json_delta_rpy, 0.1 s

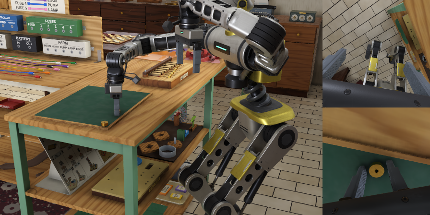R 480 -172 783, 0 0 -100, 30 95 0, 39. L 333 161 1040, 0 0 -100, 0 -100 0, 110. Base. Camera 906 1311 1371, -36 -86 -35, -92 38 1

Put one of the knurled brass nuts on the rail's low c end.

{"right": {"position": {"x": -0.2, "y": 0.0, "z": -0.5}, "grip": 0.00}}
